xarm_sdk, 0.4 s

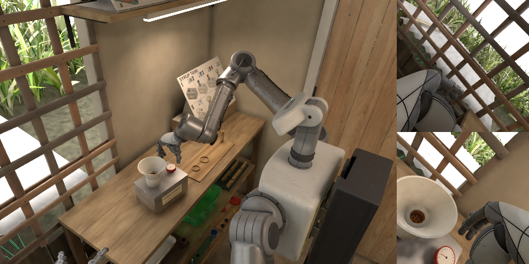R 551 37 983, 3 -14 -99, 100 9 1, 60, tips 12 13 134, 26 89 136, 7 89 135, -11 43 71. L 448 516 987, 66 -72 -21, -70 -69 16, 104, tips 9 10 133, 25 -112 135, 7 -113 135, -11 -113 131. Base. Camera -96 691 1728, 51 -66 -56, -79 -61 1
right.set_servo_cartesian([550.8, 37.1, 983.3, 179.2, 8.0, 94.9])
right.set_gripper_position(492)
right.move_thumb(12.4, 12.9, 133.9)
right.move_index(25.9, 89.0, 135.7)
right.move_middle(6.9, 89.3, 135.2)
right.move_ring(-10.6, 43.3, 71.0)
left.set_servo_cartesian([447.8, 516.3, 986.5, 142.4, -74.5, -8.6])
left.set_gripper_position(850)
left.move_thumb(8.8, 9.9, 133.1)
left.move_index(24.9, -112.5, 134.8)
left.move_middle(6.5, -112.5, 135.3)
left.move_ring(-11.4, -113.2, 131.3)
base.move(0.0, 0.0, 0.0)

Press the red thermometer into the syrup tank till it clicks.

right.set_servo_cartesian([550.7, 36.9, 1018.3, 179.2, 8.1, 94.9])
right.set_gripper_position(714)
right.move_thumb(9.7, -1.5, 133.9)
right.move_index(25.9, 103.7, 135.8)
right.move_middle(7.0, 104.3, 135.2)
right.move_ring(-10.7, 44.1, 70.6)
left.set_servo_cartesian([447.6, 516.5, 986.3, 142.6, -74.5, -8.9])
